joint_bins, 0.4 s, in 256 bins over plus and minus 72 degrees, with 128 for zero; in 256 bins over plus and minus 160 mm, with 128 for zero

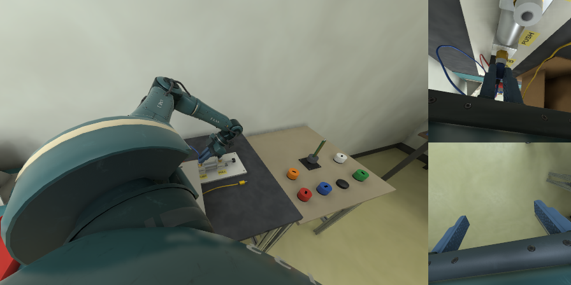R joints 108 -5 78 109 68 96 73, 274 -512 357, 0 0 -100, 0 100 0, 110. L joints 90 64 -126 87 -86 100 2, 292 478 94, -68 23 -70, -32 -95 0, 13. Torso joints 489. Base. Head 55 41. Camera 77 68 586, 44 62 -65, 82 -57 0

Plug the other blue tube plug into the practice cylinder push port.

128 129 128 128 128 128 128 255 129 128 128 129 128 131 129 78 128 128 128 128 128 128
